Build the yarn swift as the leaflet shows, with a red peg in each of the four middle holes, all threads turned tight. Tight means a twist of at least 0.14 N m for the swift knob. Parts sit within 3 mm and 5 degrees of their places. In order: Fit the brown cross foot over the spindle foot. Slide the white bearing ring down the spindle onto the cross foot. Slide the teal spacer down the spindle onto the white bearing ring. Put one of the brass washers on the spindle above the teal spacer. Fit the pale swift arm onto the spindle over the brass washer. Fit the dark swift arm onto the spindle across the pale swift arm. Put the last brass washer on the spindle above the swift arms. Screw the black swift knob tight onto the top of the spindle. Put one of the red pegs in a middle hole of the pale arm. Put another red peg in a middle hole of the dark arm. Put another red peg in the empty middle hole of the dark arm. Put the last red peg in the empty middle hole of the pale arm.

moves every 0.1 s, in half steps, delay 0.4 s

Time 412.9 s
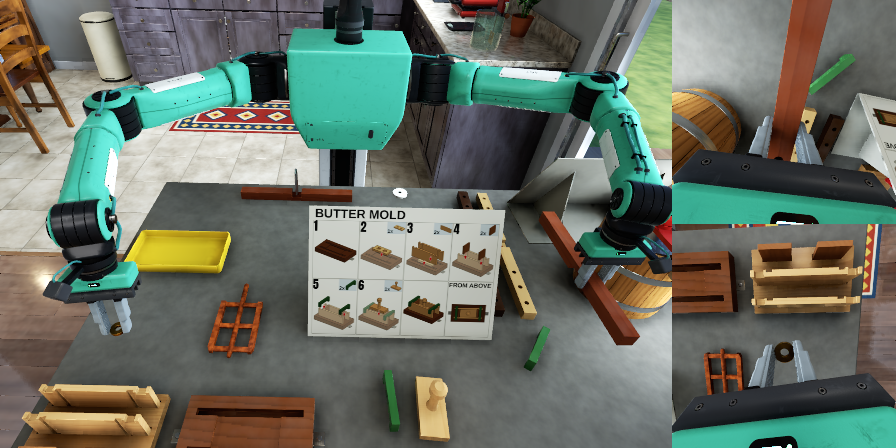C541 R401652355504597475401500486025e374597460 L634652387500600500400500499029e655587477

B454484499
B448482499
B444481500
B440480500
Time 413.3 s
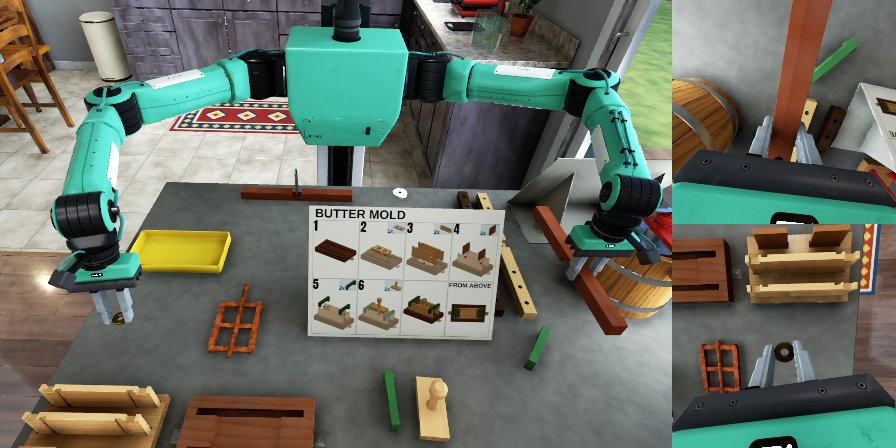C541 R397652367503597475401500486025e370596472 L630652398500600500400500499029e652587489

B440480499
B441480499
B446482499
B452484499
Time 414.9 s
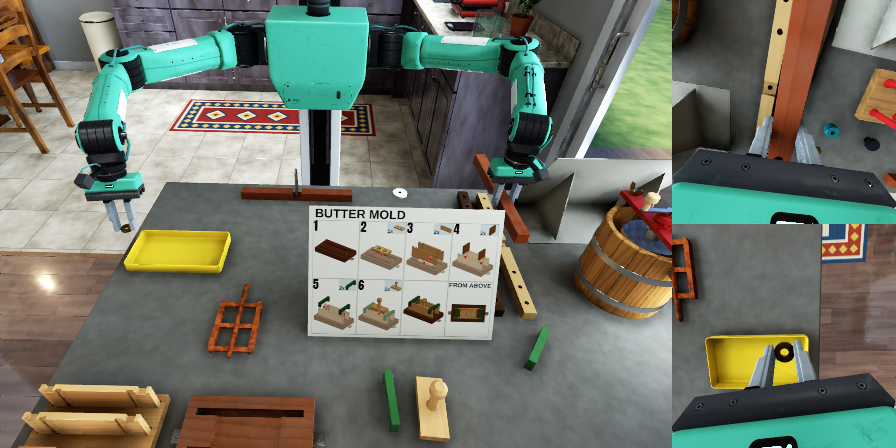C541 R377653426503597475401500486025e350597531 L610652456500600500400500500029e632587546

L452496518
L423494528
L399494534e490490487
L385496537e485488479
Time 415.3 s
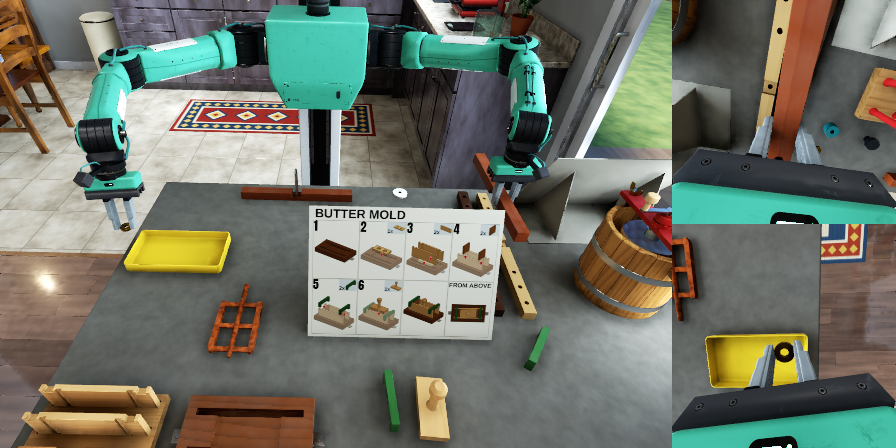C541 R377653426503597475401500486025e350597531 L608652456500600500400500500029e632587547

L379498541e480490473
L376498542501502503500e476492467
L379496541e468488460
L377496540e460484453
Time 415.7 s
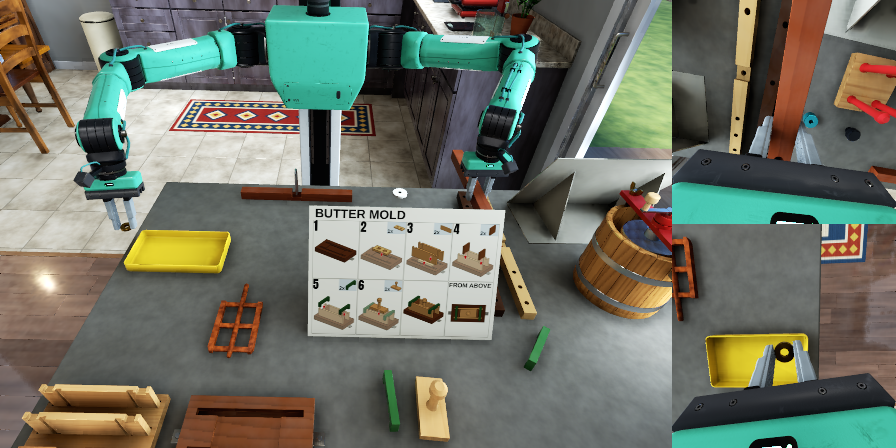C541 R377652426504597475401500486025e350597531 L588652463501600500400501500029e631585545

L379498541e456490448
L378498543e450488446
L379496541e443486443
L377496540501502503500e433486440
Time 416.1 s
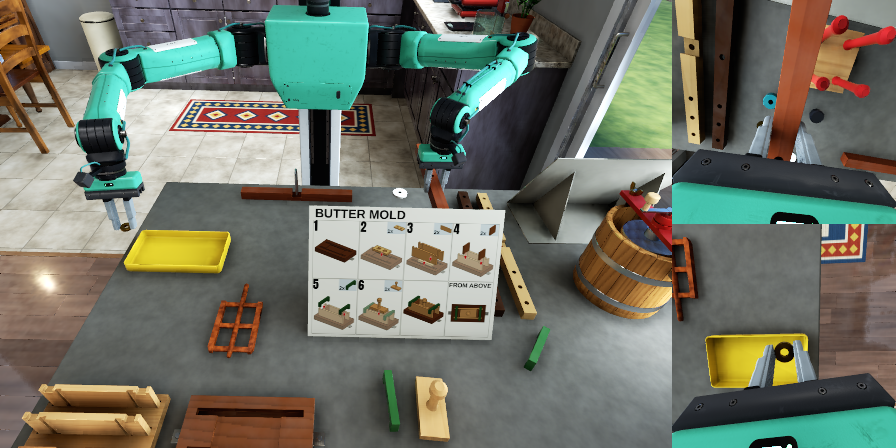C541 R377652426504597475401500486025e350597530 L561652471500600500400500500029e625582537

L379498541e427490440
L378498543e420488441
L379498541e413490443
L382496540e410496446
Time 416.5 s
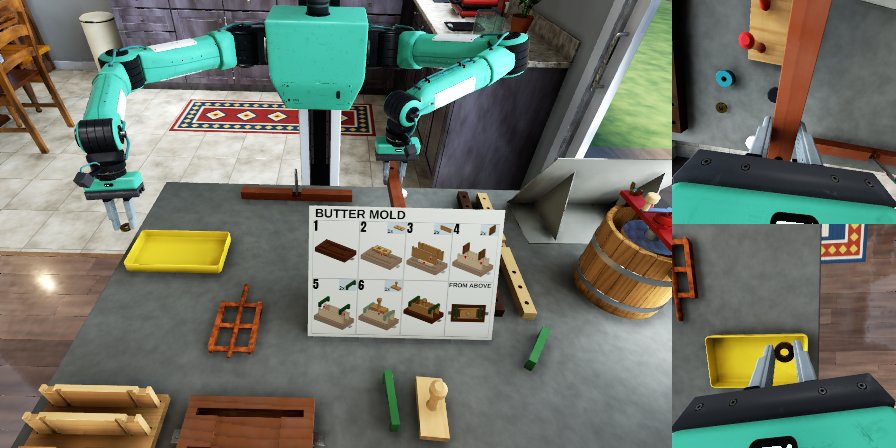C541 R377653426504597475401500486025e350597530 L534652480500600500400500500029e613579526

L381496542e402496449
L379498541e391494454
L382500540e391498460
R501496503 L388506540501502503500e395506468
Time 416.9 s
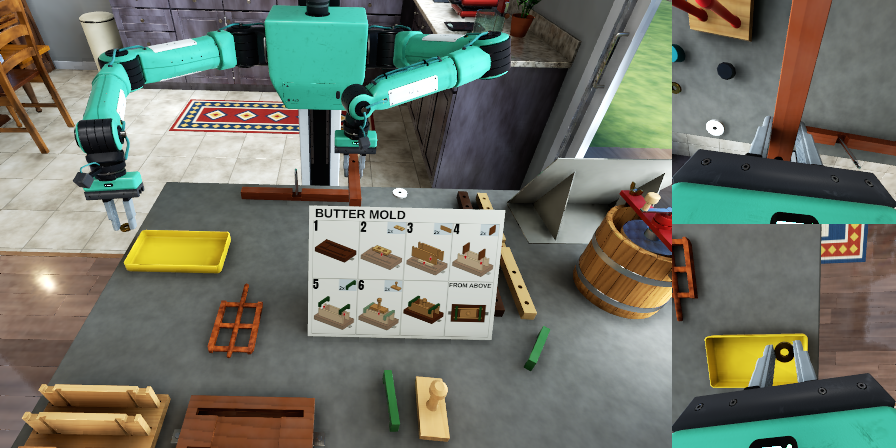C541 R376653426504597475401500486025e350597531 L507652488500600500400500501029e594576513

L398514538e401512474
L428522526
L460526515
L487518506
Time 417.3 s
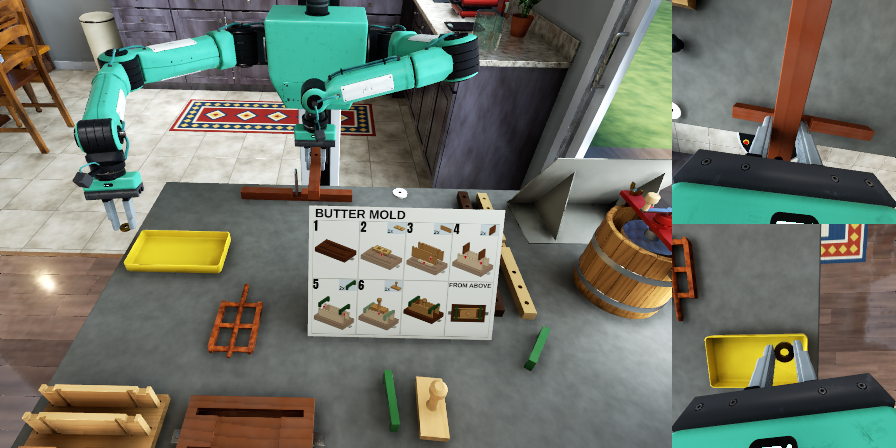C541 R376653426504597475401500486025e350597531 L480653497501600500400501501029e570575504

L499504502
hold
hold
hold
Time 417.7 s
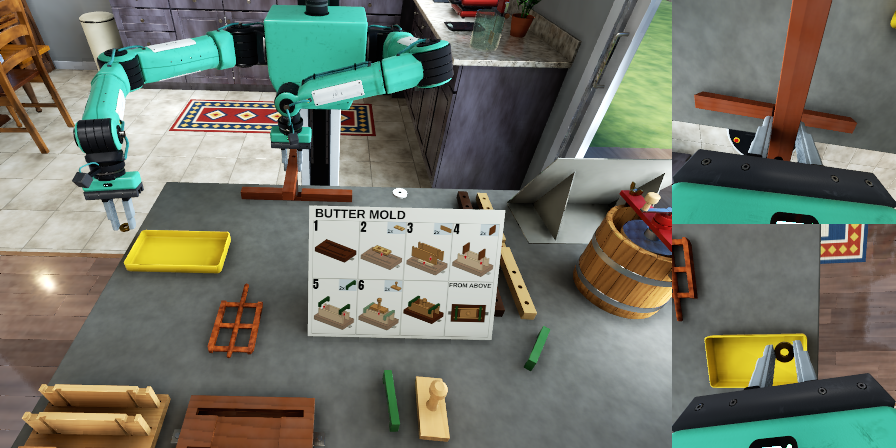C541 R376653426504597475401500486025e350596530 L469658501500600500400500501029e559579501

hold
L504496501
L506496502
hold
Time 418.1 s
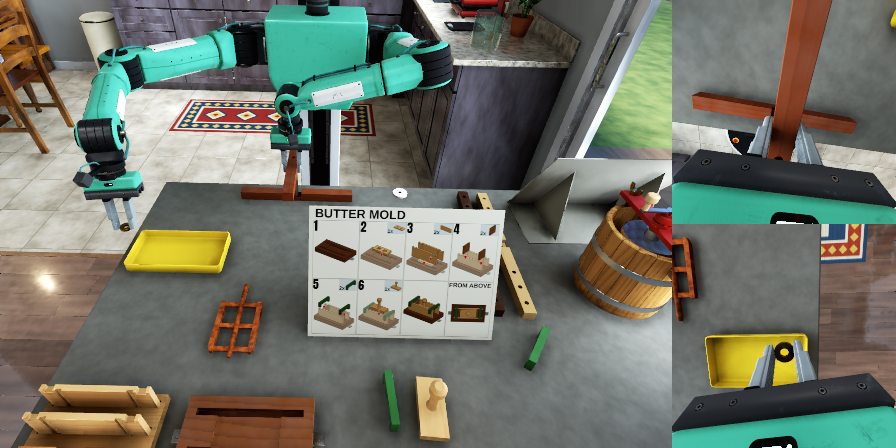C541 R376653426504597475401500486025e350596531 L469658500500600500400500501029e559579501

hold
hold
L504498501
L509500499500502500500
L511502500
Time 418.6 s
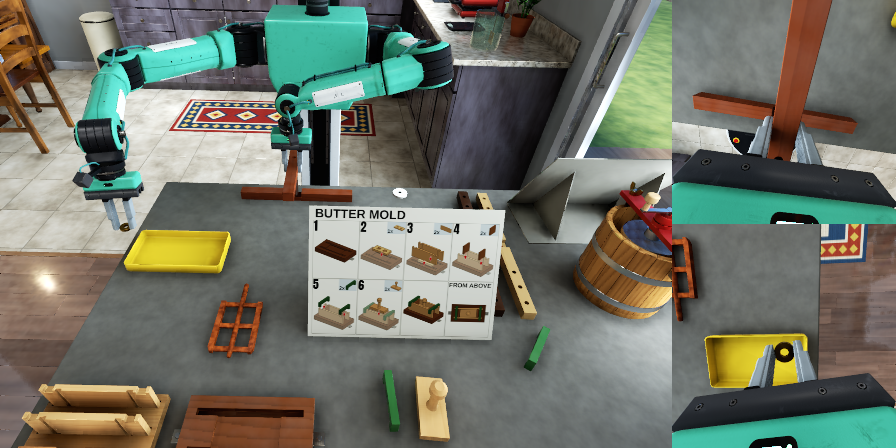C541 R376653426504597475401500486025e350596531 L469658500500600500400500501029e559579501

L506506500
L504508501
L501508503
L501508503
L503508503
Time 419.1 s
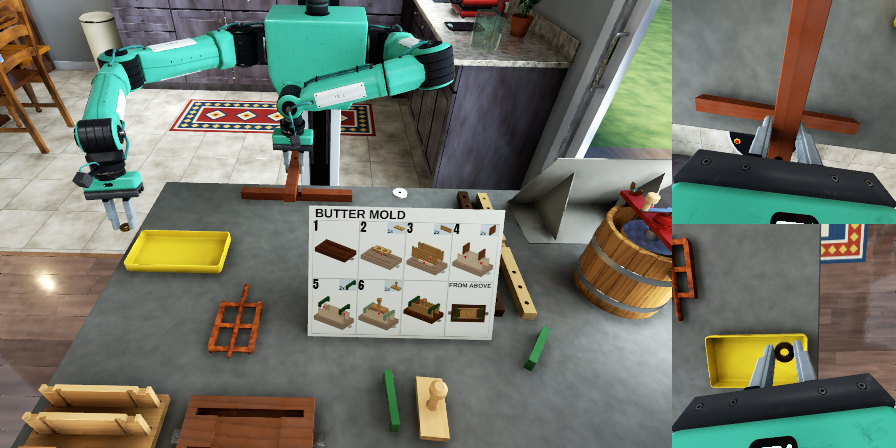C541 R376652426504597475401500486025e350596531 L471659500500600500400500502029e560579501

L504508501
L502508501
L501508503
L501508503
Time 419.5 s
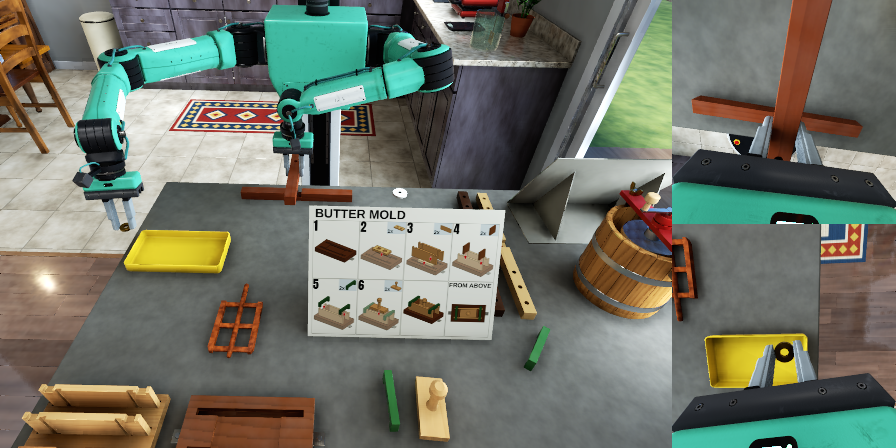C541 R376653426504597475401500486025e350596531 L471662500500600500400500502029e560581501

L501506503
L501506503
L503508503
L503508503
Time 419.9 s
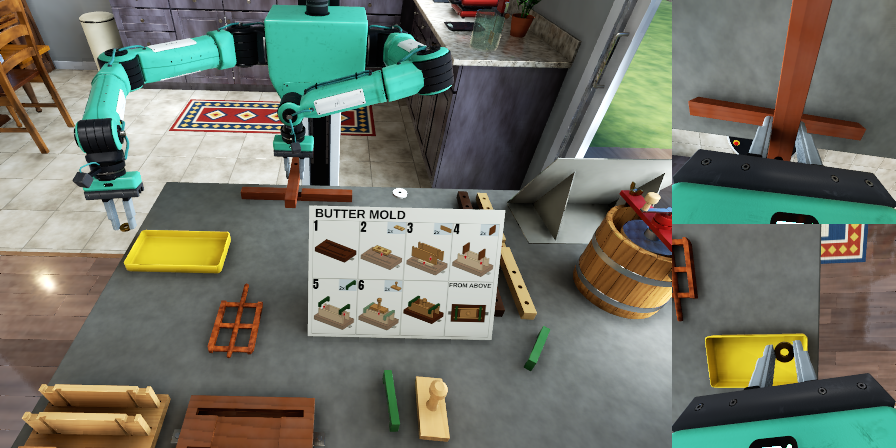C541 R376653426504597475401500486025e350596531 L471664500500600500400500502029e560582501

L503508503
L502508501
L502508501e494500500
L501508503e492504499
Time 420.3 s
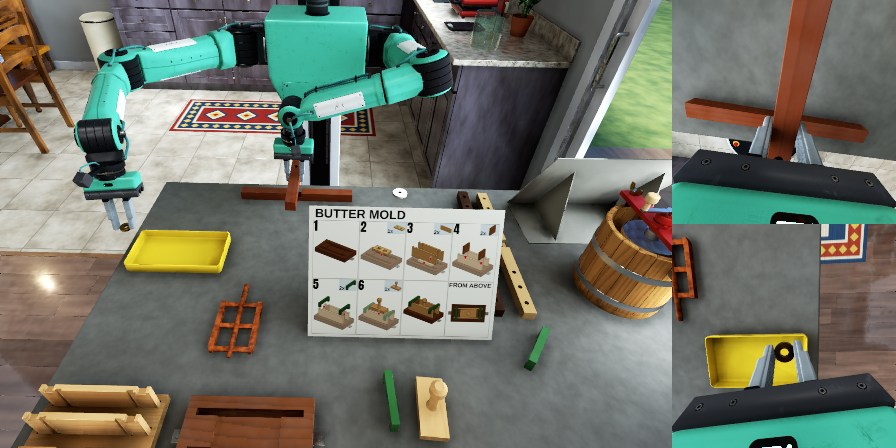C541 R376653426504597475401500486025e350596531 L471667500500600500400500502029e559584500

L503508503e496510499
L504510501
L504508501500502500500
L503508503
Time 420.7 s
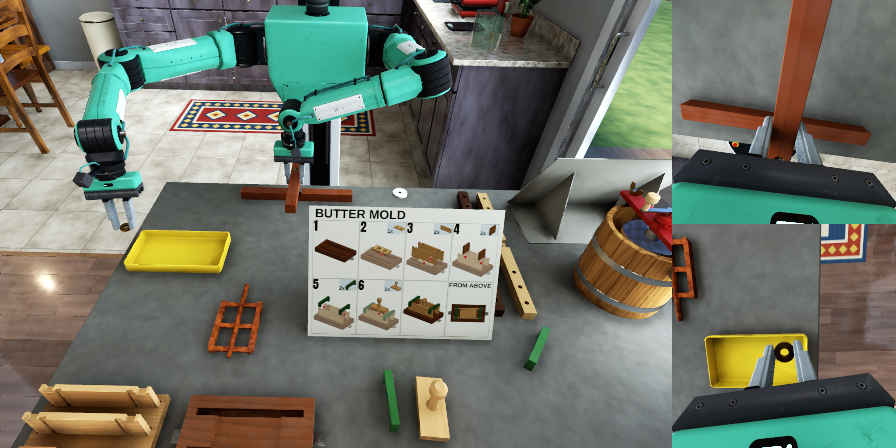C541 R376653426504597475401500486025e350597531 L470669500500600501400500502029e559584500

L501508503
L501508503
L503508503
L503508503
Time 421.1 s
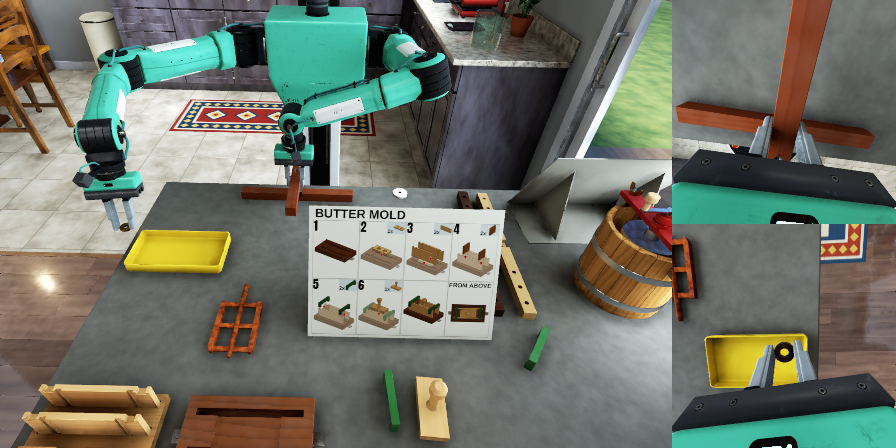C541 R376653426504597475401500486025e350597531 L471671500500600500400500503029e558586500

L501508503
L502508501
L502508501
L501508503
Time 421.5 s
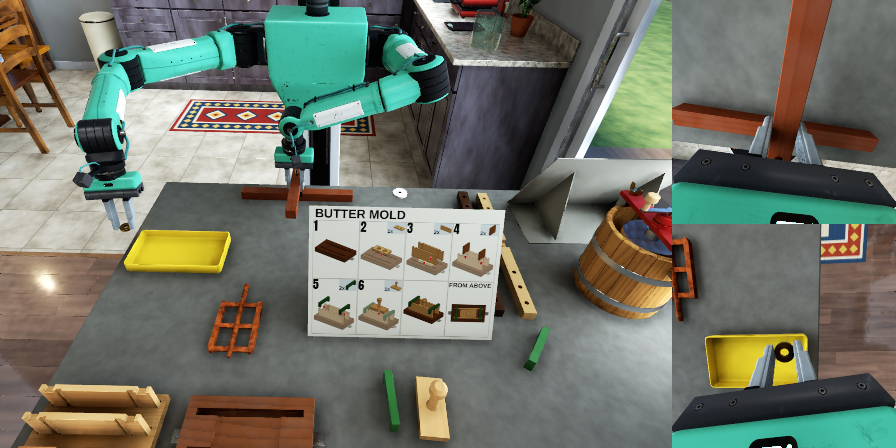C541 R376653426504597475401500486025e350597531 L471674500500600500400500503029e558587500

L503508503
L501506503
L501508503
L501508503
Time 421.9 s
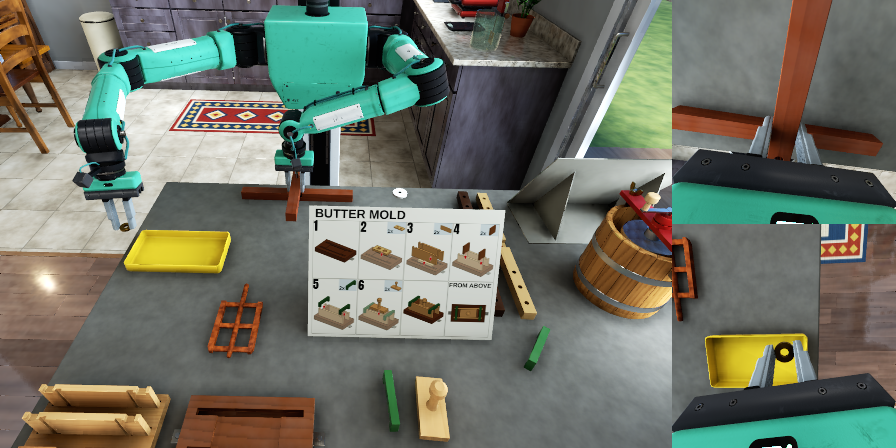C541 R376653426504597475401500486025e350597531 L471677500500600500400500503029e558589499

L502508501
L502508501
L503508503
L503508503
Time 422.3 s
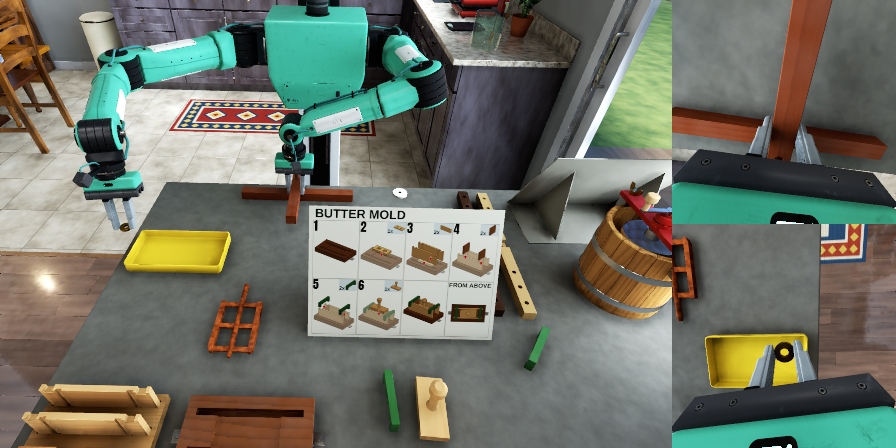C541 R376653426504597475401500486025e350597531 L471679500500600500400500503029e557591499

L503508503
L501508503
L502508501e492504499
L502506501
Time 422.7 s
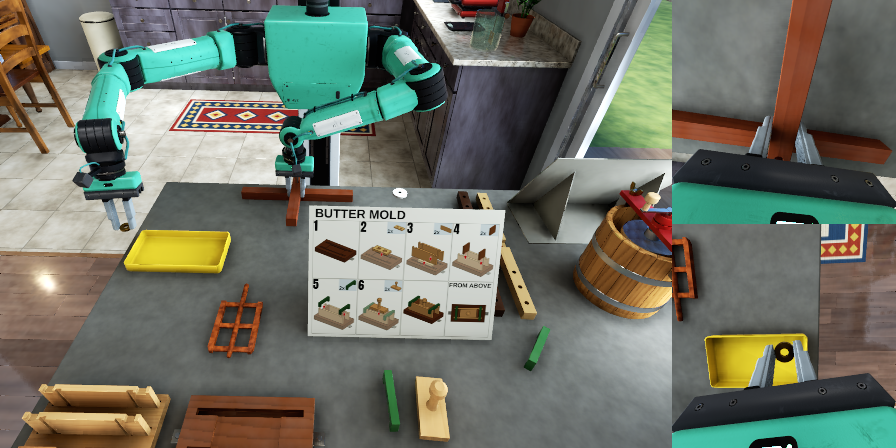C541 R376653426504597475401500486025e350597531 L471681500500600500400500503029e557592499

L501506503
L503508503
L501508503
L501508503
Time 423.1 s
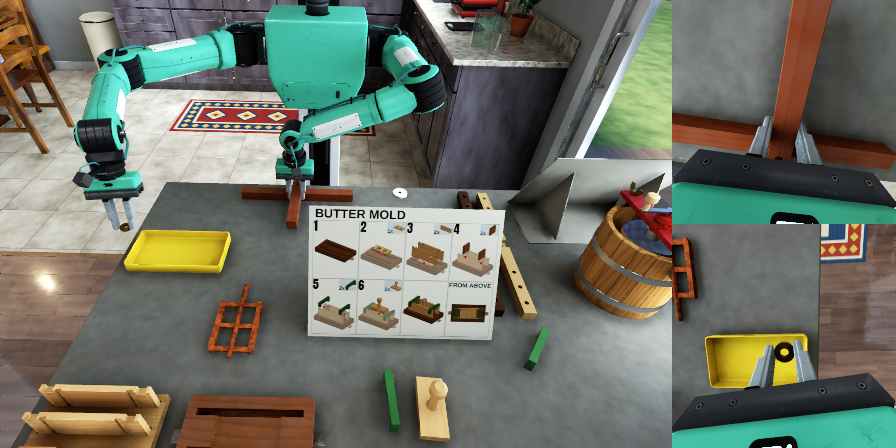C541 R376652426504597475401500486025e350596531 L471684500500600500400500503029e556593499

L503508503
L503508503
L501508503
L501508503
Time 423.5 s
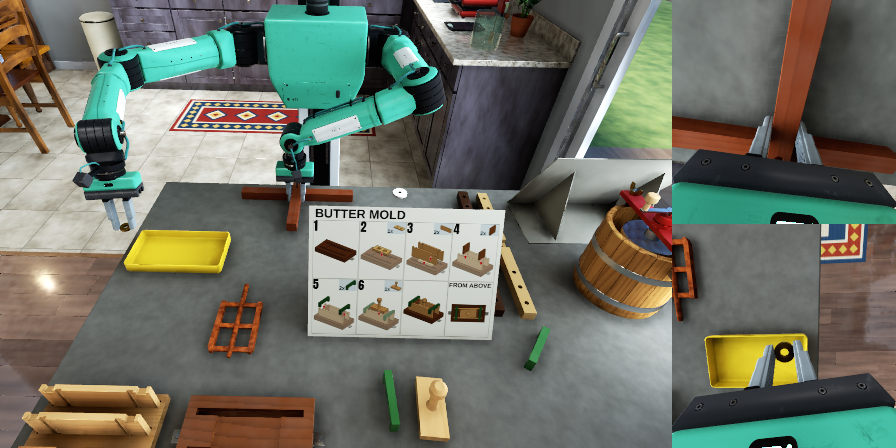C541 R376653426504597475401500486025e350596531 L471686500500600500400500503029e556595499

L502508501
L502508501
L501506503
L502498501
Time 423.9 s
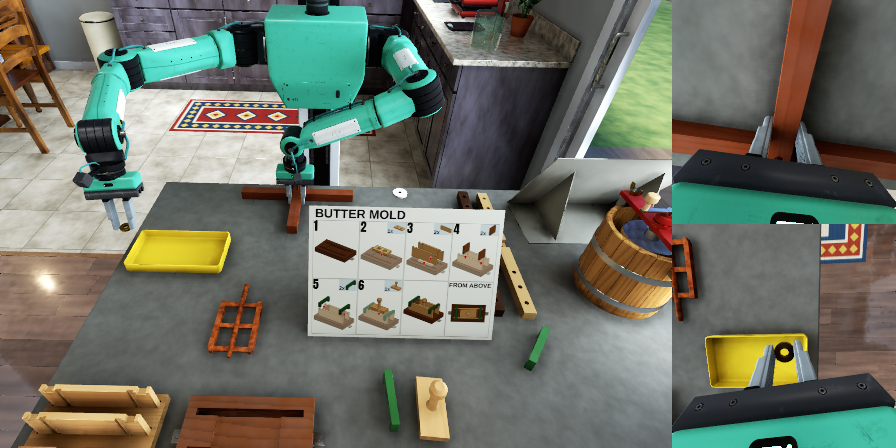C541 R376653426504597475401500486025e350596531 L471689500500600500400500503029e556596499

hold
L501498503
hold
hold
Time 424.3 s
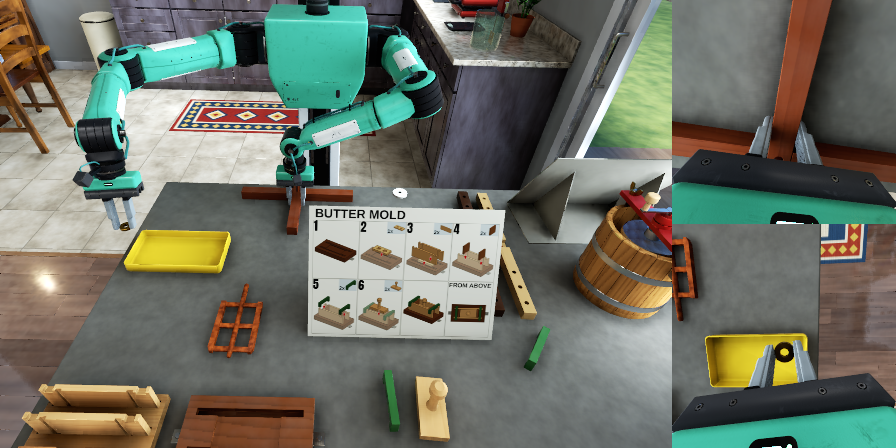C541 R376653426504597475401500486025e350596530 L471689500500600500400500503029e555597499

hold
L501498503500500500519
hold
hold
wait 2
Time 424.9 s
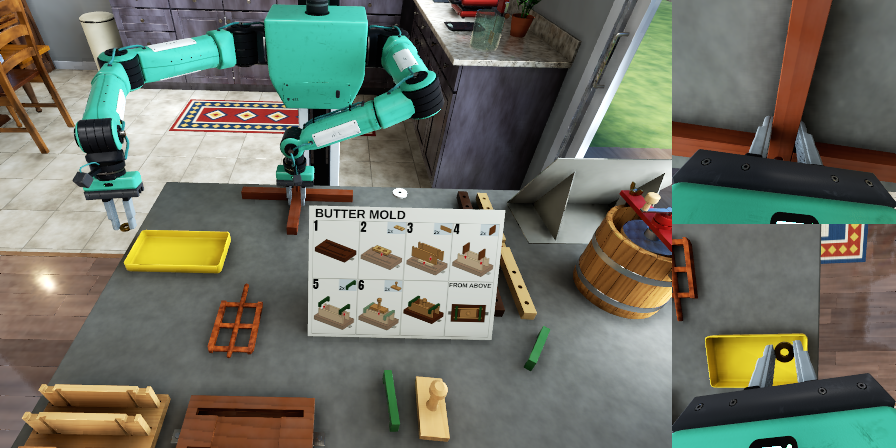C541 R376653426504597475401500486025e350596531 L471689500500600500400500503029e555597499

L502484501
L502464501
L502436501
L504408501e513450505
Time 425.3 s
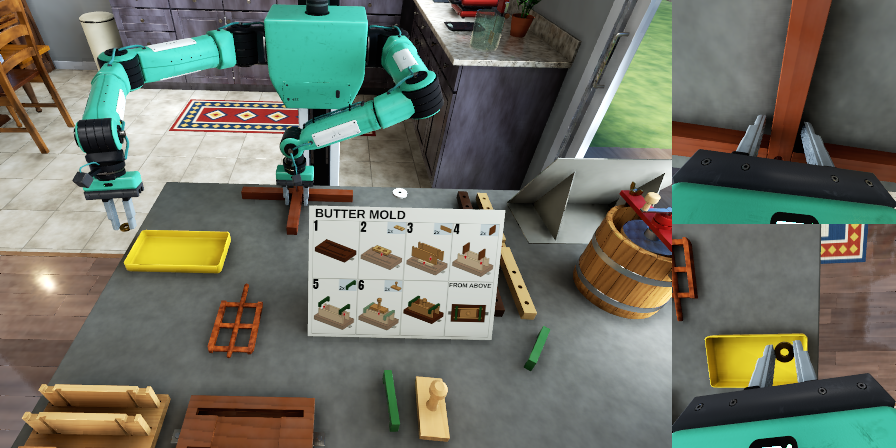C541 R376653426504597475401500486025e350596531 L471689500500600500400500503048e555597499

L507390503e516438508
L511386504500502500500e525436512
L545412511500514500500e554452517
L587454519500528500522e588476521
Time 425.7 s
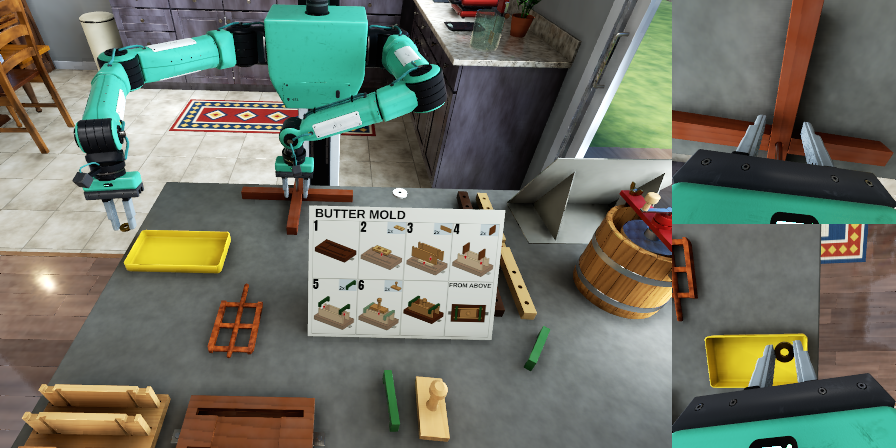C541 R376653426504597475401500486025e350596531 L471676500500600500400500503048e558589499

L614488523500536500500e609496527
L621508525500538500500e611508534
L619516525500538500500e613512541
L617518526501536498500e610514549
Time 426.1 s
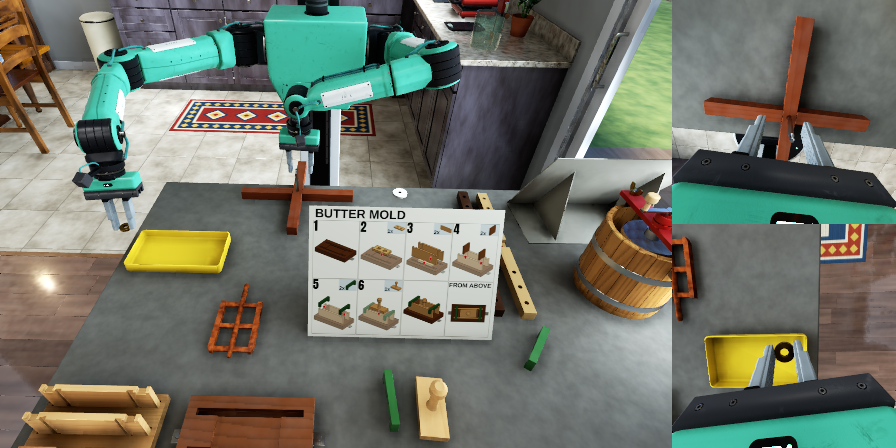C541 R376653426504597475401500486025e350596530 L481657502500600500401500514052e571578503

L618520527501536498500e608516559
L617518524500538500500e608518570
L619518525499538497500e609518579
L618520527499536497500e601522588
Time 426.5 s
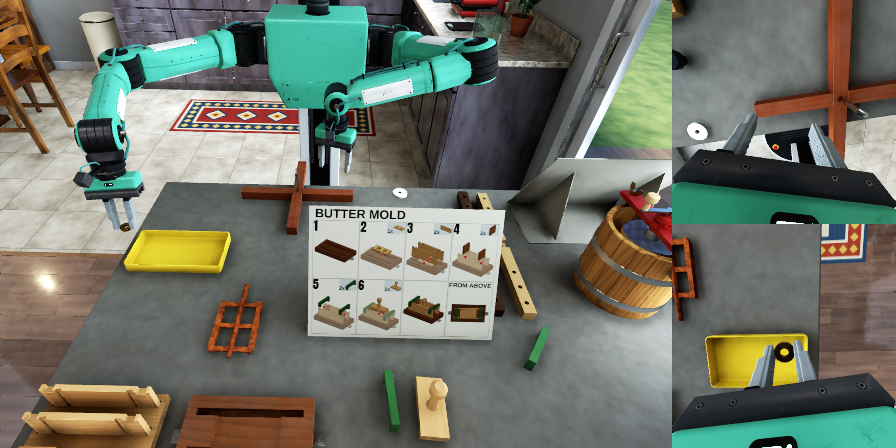C541 R376652426504597475401500486025e350596531 L507660507499600500409500542070e596580513

L615528525501536498500e592526594
L613538524501536498500e586534600
L595556522501530498500e561536580
L571576517499522497500e539538554
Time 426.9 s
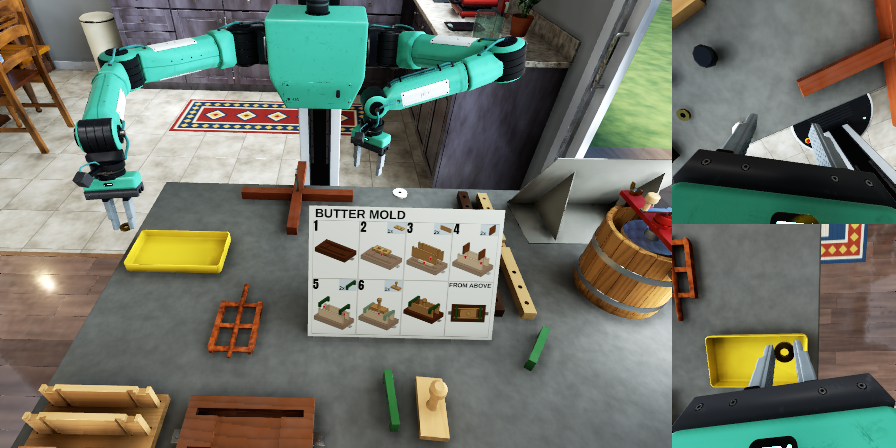C541 R377652426504597475401500486025e350596530 L532664513499600500425500566070e620584531

L544572508498514499500e516530525
L519556505
L506530502
hold
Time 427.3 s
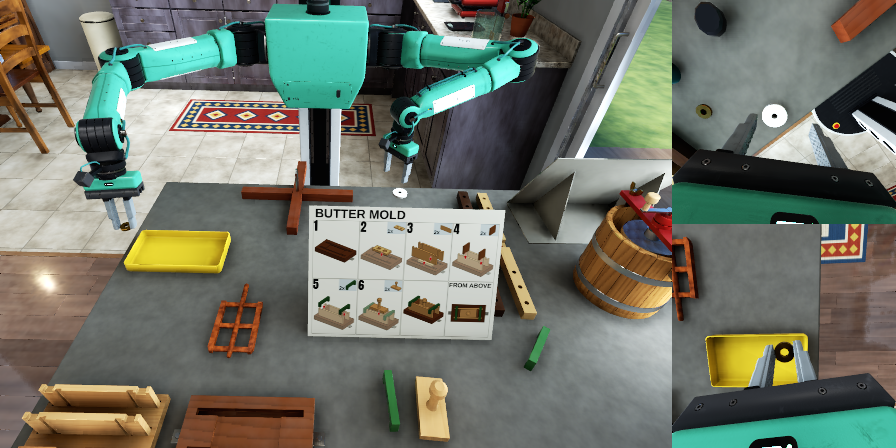C541 R377652426504597475401500486025e351596530 L553677517499600500442500581070e635592550

hold
hold
hold
L499498502
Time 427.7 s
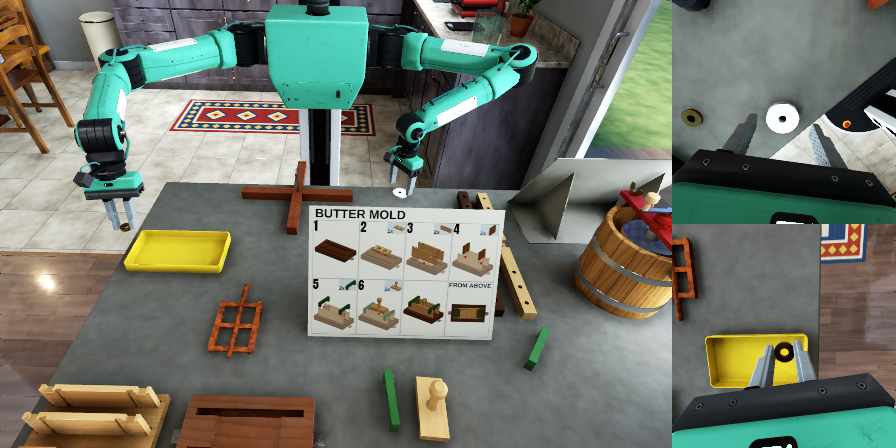C541 R377652426504597475401500486025e351596530 L556685517499600500444500583070e635595551

L497498501
hold
hold
hold
L502502501501500498500
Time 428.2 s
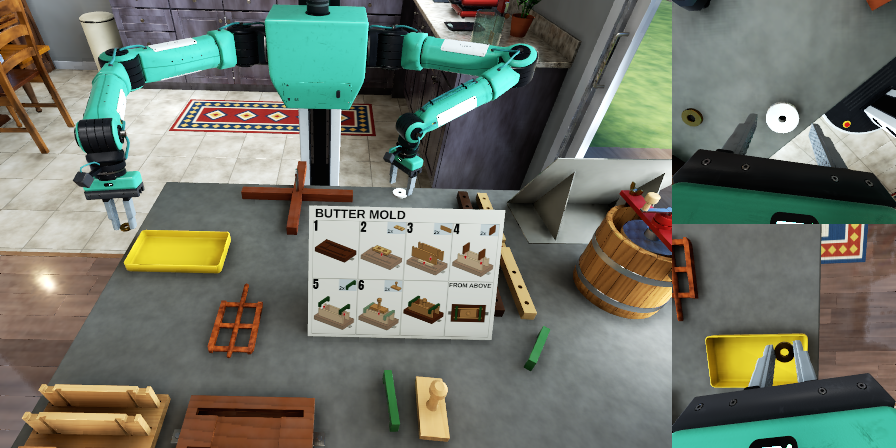C541 R377652426504597475401500486025e351596530 L555685517499600500444500583070e635595550

L503506499
L503508499
L502508501
L501508503
L501510503
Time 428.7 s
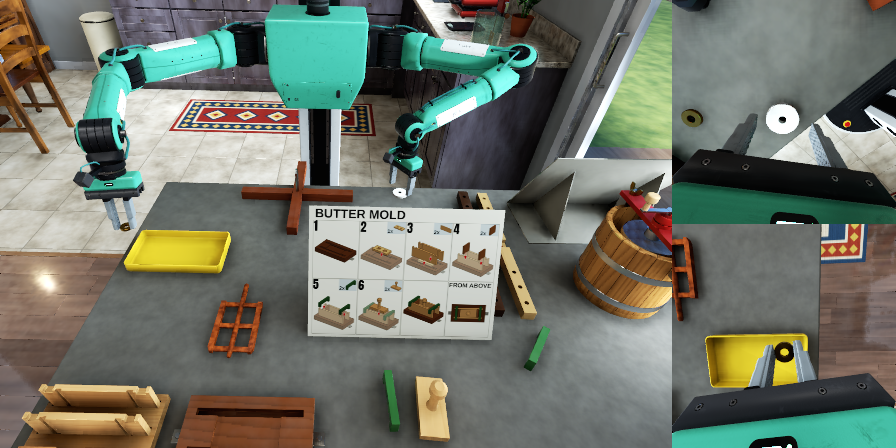C541 R377652426504597475401500486025e351596530 L556686517500600500444500583070e635595550

L499510502
L499510502
L499508502
L499508502
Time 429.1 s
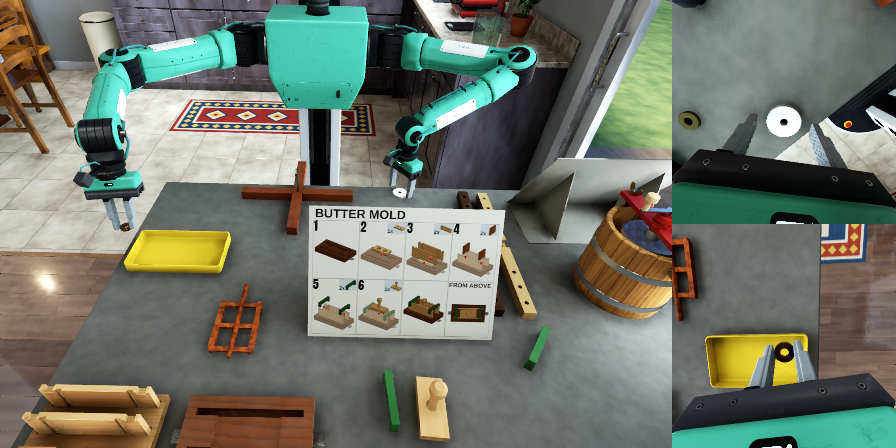C541 R377652426504597475401500486025e351596530 L556688517500600500444500583070e635596549

L499508502
L501510503500502500488
L501498503500500500500
hold
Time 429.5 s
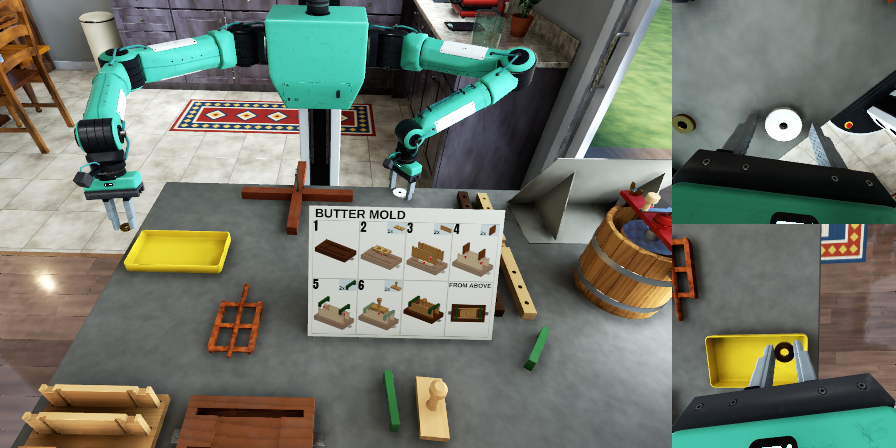C541 R377652426504597475401500486025e351596530 L556690517500600500444500583070e634597548

L500500500
hold
hold
hold
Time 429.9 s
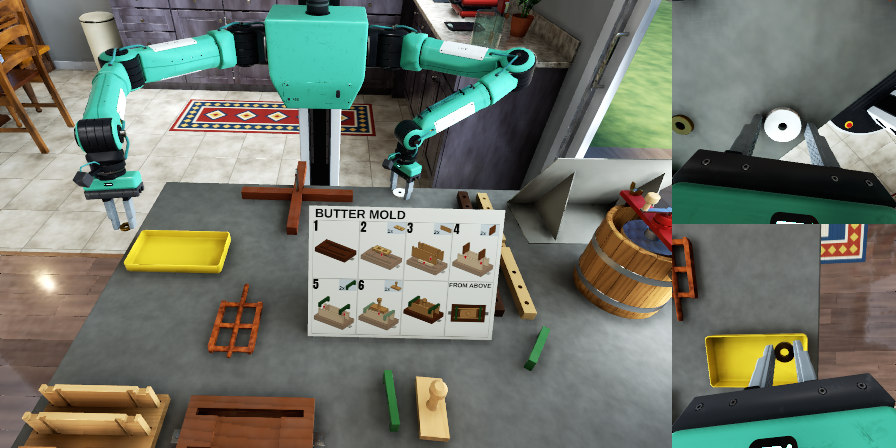C541 R376653426504597475401500486025e351597530 L556691517500600500444500583058e634597548

L502498501500500500460
L502498501500500500460
L499498502500500500460
L499500502500500500490
L499500502500500500490
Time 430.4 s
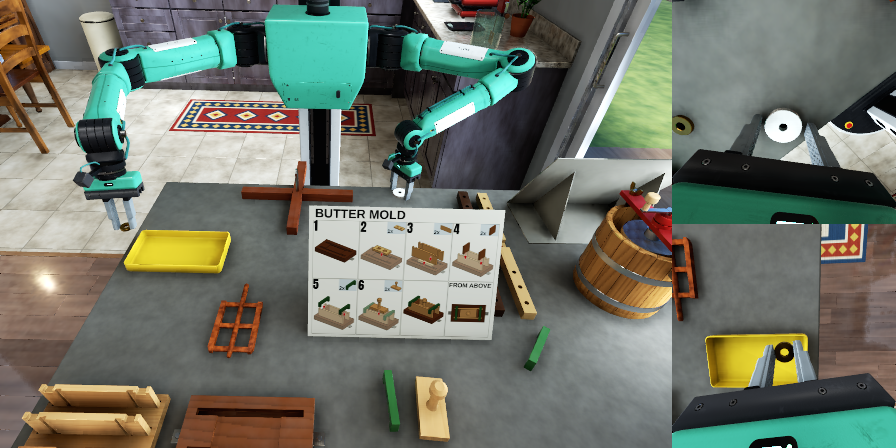C541 R377652426504597475401500486025e351596530 L556691517500600500444500583057e634597548

L501498503500500500490
hold
hold
hold
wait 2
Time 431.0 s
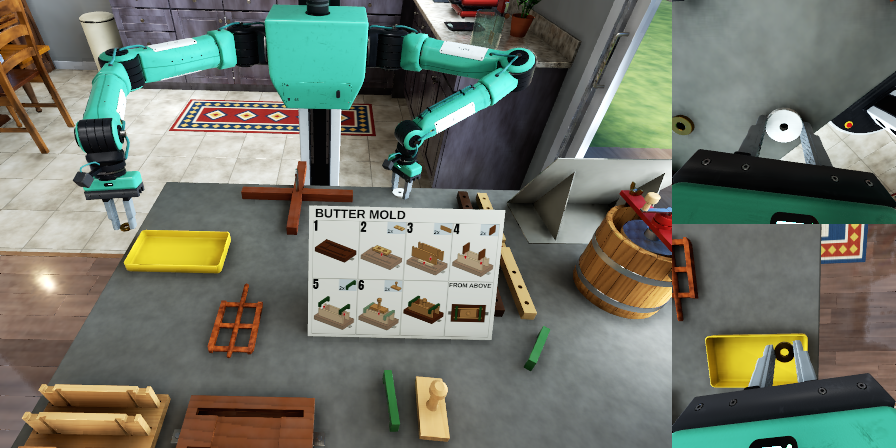C541 R377652426504597475401500486025e351596530 L556691517500600501444500583045e634597548

L500478500
L497452501
L487424501
L472406500e491458490
L441412497500500500500
L408428494
L387450493
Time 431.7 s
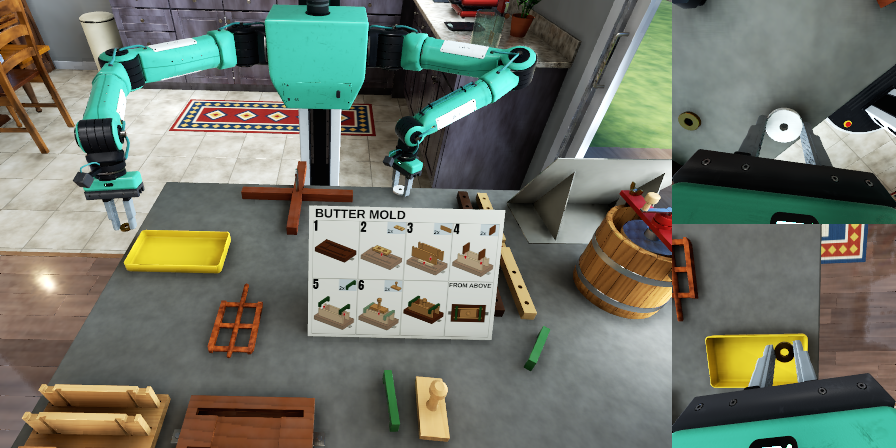C541 R377652426504597475401500486025e351596530 L555683517500600500444500583045e635594550

L381468492e402470393
L378476494e393474401
L378478494e388480412
L378478494e386484424
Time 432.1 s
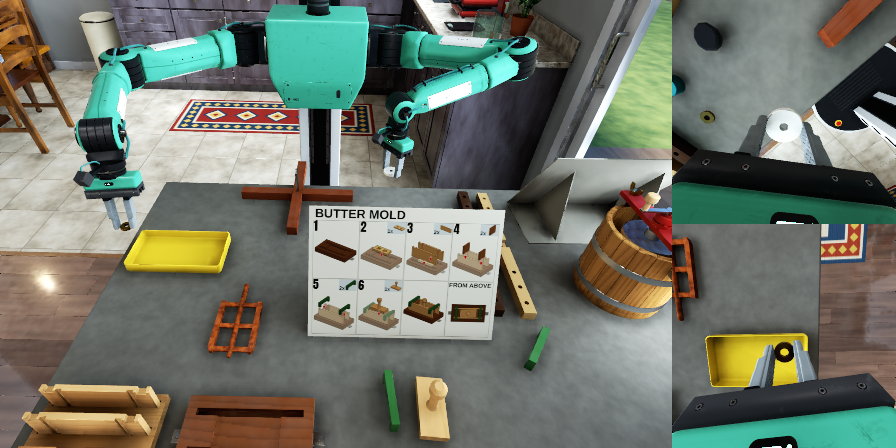C541 R377652426504597475401500486025e351596530 L540666516501600500444501583045e623585534

L378478493499502504500e383488435
L378480493e382492446
L379482492e383494454
L383488491e385500464
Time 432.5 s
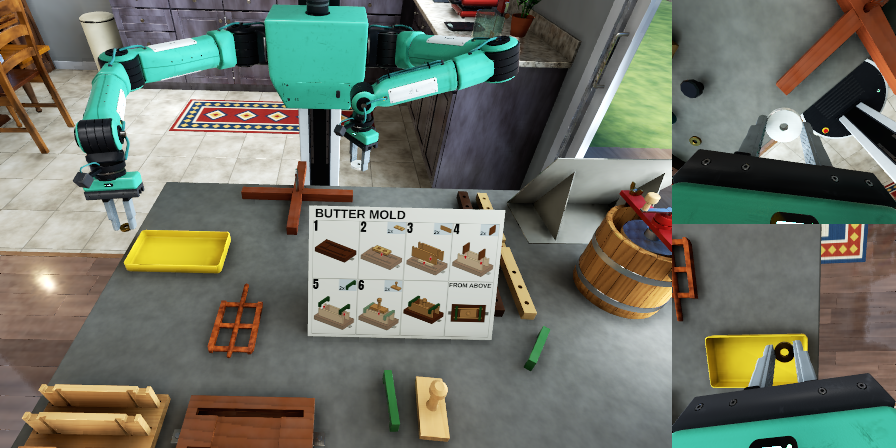C541 R376653426504597475401500486025e350596530 L513660514501600500444501583045e598579514

L393498493e392506473
L425512494
L458522499
L486516499
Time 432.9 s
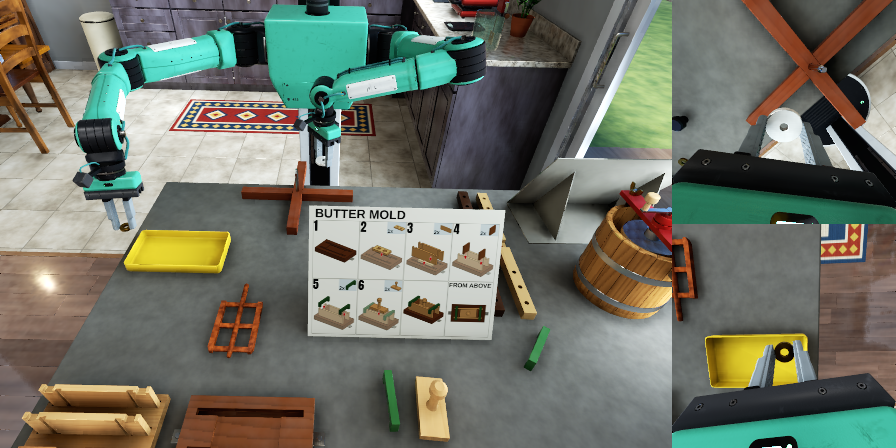C541 R376653426504597475401500486025e350596531 L485656511501600500444501583045e571577504

hold
hold
hold
hold
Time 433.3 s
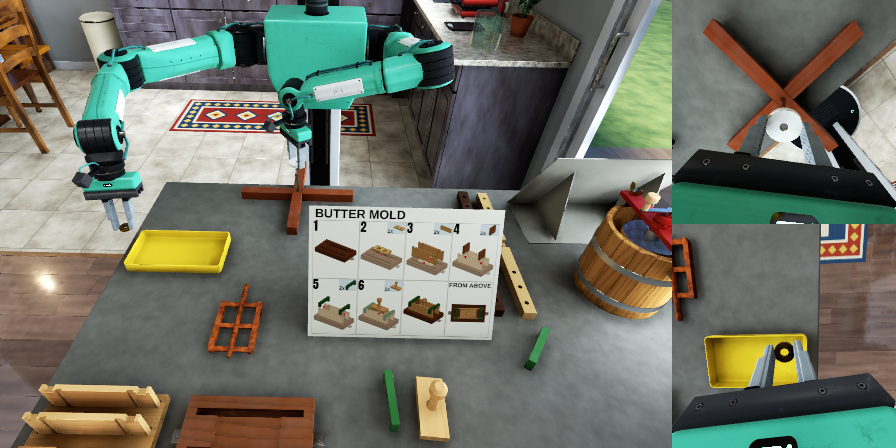C541 R376653426504597475401500486025e350596530 L470660510500600500444500583045e559580501

hold
L504498501
L506498502
hold
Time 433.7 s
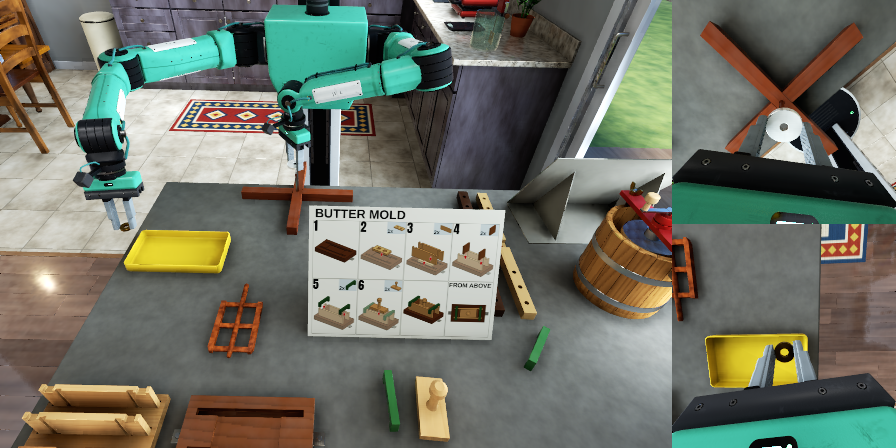C541 R376652426504597475401500486025e350596531 L470660510500600499444500583045e559580501

hold
hold
L504500501
L506502500
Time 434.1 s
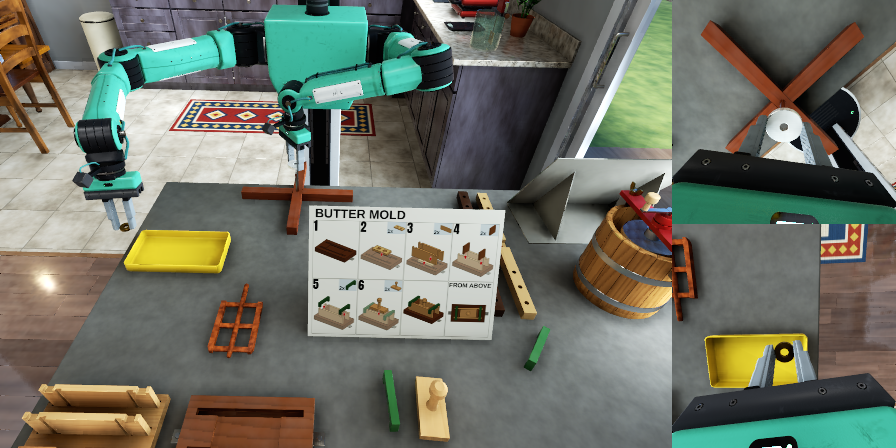C541 R376653426504597475401500486025e350596531 L471660510500600499444500583045e560580501

L506504500
L506506502
L504508501
L502508501
L501508503
L501508503
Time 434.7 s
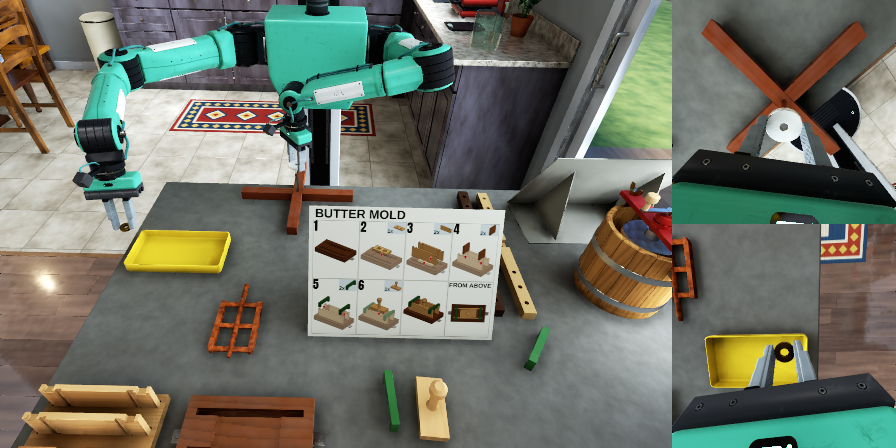C541 R376653426504597475401500486025e350596530 L472661510500600499444500583045e560581501

L501508503
L501508503
L503508503
L504508501
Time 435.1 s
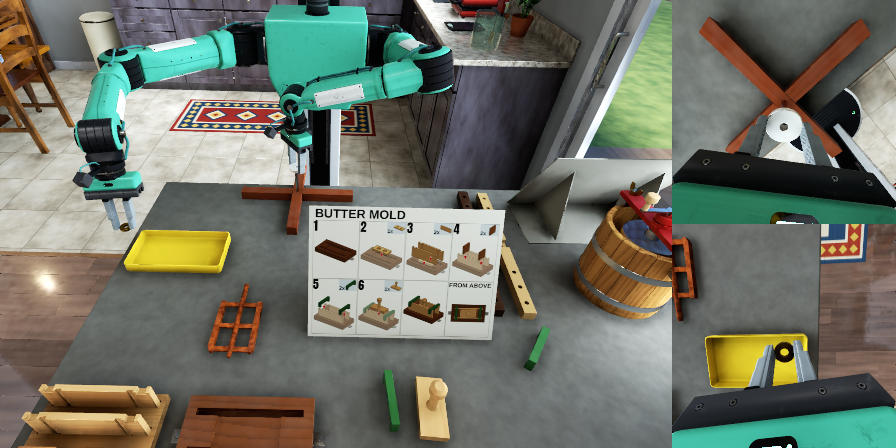C541 R376653426504597475401500486025e350596530 L472663510500600500444500583045e560582501

L502508501
L502508501
L501506503
hold
